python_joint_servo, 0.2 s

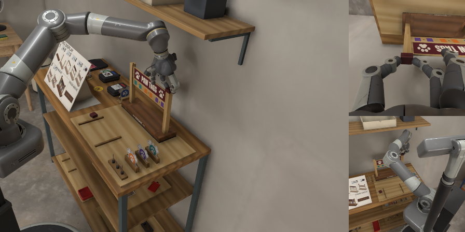R joints -15 60 -86 85 -80 -89 71, 655 -341 309, 31 -14 -94, 42 91 1, 26, tips 0 -26 176, 30 94 177, 0 23 178, -30 94 176. Torso joints 830. Base. Camera -377 -841 937, 75 33 -57, 47 -88 10
arm.servo_j([-0.266, 1.041, -1.495, 1.487, -1.401, -1.558, 1.236])
arm.gripper.move(0.026)
arm.move_thumb(0.000, -0.026, 0.176)
arm.move_index(0.030, 0.094, 0.177)
arm.move_middle(0.000, 0.023, 0.178)
arm.move_ring(-0.030, 0.094, 0.176)
torso.move(0.830)
base.move(0.000, 0.000, 0.000)

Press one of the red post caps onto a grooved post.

arm.servo_j([-0.273, 1.044, -1.496, 1.499, -1.399, -1.551, 1.228])
arm.gripper.move(0.011)
arm.move_thumb(0.000, -0.016, 0.173)
arm.move_index(0.030, 0.095, 0.176)
arm.move_middle(0.000, 0.006, 0.172)
